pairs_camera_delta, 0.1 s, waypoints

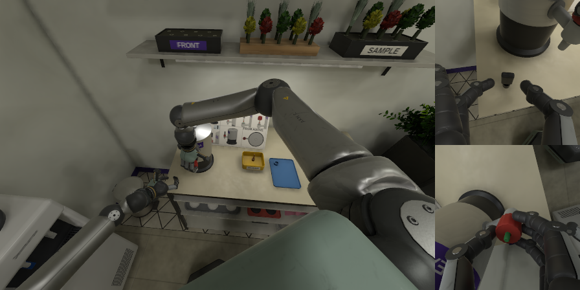R -118 87 756, 0 55 84, -42 76 -50, 33, tips 0 -24 145, 23 16 145, 0 27 147, -23 16 145. L -239 180 787, 27 -13 96, 94 24 -23, 39, tips 0 29 145, 23 -96 135, 0 -28 146, -23 -103 129. Base. Head -25 47. Camera 783, 0 -68 -73

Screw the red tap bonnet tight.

R: position x=+0 y=+1 z=+0 rotation rx=-0.1 ry=+10.7 rz=+16.6 grip=-15 thumb thumb_x=+0 thumb_y=+12 thumb_z=-4 index index_x=+0 index_y=-1 index_z=+0 middle middle_x=+0 middle_y=-12 middle_z=-2 ring ring_x=+0 ring_y=+1 ring_z=+0 | L: position x=-1 y=+0 z=+0 rotation rx=+0.0 ry=-0.1 rz=+0.0 grip=-1 thumb thumb_x=+0 thumb_y=+0 thumb_z=+0 index index_x=+0 index_y=-4 index_z=-4 middle middle_x=+0 middle_y=+0 middle_z=+0 ring ring_x=+0 ring_y=+0 ring_z=+0 | base forward=+0 left=+0 turn_left=+0.0 | head pan=+0.2 tilt=+0.0
